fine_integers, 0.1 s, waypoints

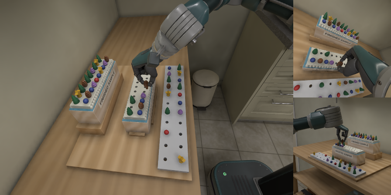R 581 -230 171, 0 0 -100, 86 -51 0, 6, tips 15 32 124, 16 60 125, 7 45 63, -10 42 57, -22 41 51. Camera 549 145 518, 7 -66 -75, -100 1 -10
58142,-23021,17065,27232,15598,29,589,1533,3184,12378,1587,6021,12530,682,4524,6251,-973,4186,5661,-2178,4143,5136

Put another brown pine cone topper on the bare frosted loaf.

63424,-22111,15794,27369,15233,14,0,1609,4278,12040,1760,4860,12157,678,4526,6233,-1073,4277,5567,-2145,4152,5133
